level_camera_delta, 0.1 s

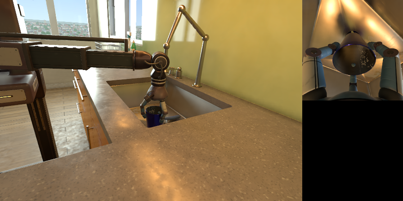R 40 351 633, 0 100 -1, -53 0 85, 77, tips 0 -43 146, 40 26 146, -40 26 146. Camera 1197, 2 40 92, 100 -5 0

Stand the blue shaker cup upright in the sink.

R500506500500500500485t500519495i465484489m535486489
